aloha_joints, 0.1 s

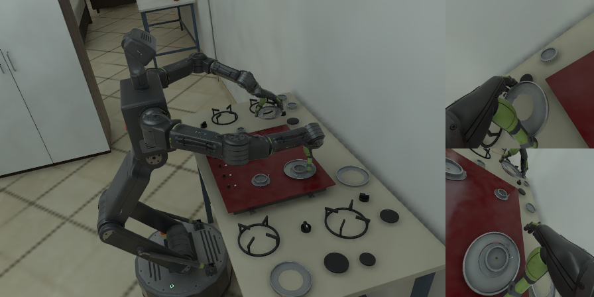R joints 86 45 -95 57 126 -60 -64, 597 -284 84, 2 1 -100, 44 90 1, 96, tips 15 -30 112, 21 123 113, 4 124 114, -13 124 110, -29 120 89. L joints 88 36 -97 92 52 -66 72, 592 152 87, 2 -1 -100, -100 -7 -2, 96, tips 15 23 117, 21 -114 119, 4 -114 121, -13 -109 121, -28 -104 102. Torso joints 397. Base. Camera 64 -1374 983, 14 82 -56, 96 -25 -11
[1.534, 0.622, -1.696, 1.609, 0.903, -1.145, 1.252, 1.00, 0.015, 0.023, 0.117, 0.021, -0.114, 0.119, 0.004, -0.114, 0.121, -0.013, -0.109, 0.121, -0.028, -0.104, 0.102, 1.500, 0.792, -1.662, 1.000, 2.192, -1.055, -1.115, 1.00, 0.015, -0.030, 0.112, 0.021, 0.123, 0.113, 0.004, 0.124, 0.114, -0.013, 0.124, 0.110, -0.029, 0.120, 0.089, 0.397, 0.000, 0.000, 0.000]

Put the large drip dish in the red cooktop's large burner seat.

[1.535, 0.622, -1.696, 1.610, 0.904, -1.146, 1.251, 1.00, 0.012, 0.014, 0.120, 0.020, -0.104, 0.123, 0.005, -0.108, 0.123, -0.011, -0.102, 0.123, -0.028, -0.106, 0.102, 1.501, 0.792, -1.662, 1.001, 2.192, -1.055, -1.113, 1.00, 0.015, -0.031, 0.112, 0.021, 0.124, 0.113, 0.004, 0.123, 0.114, -0.013, 0.124, 0.110, -0.029, 0.120, 0.090, 0.397, 0.036, -0.035, -0.002]
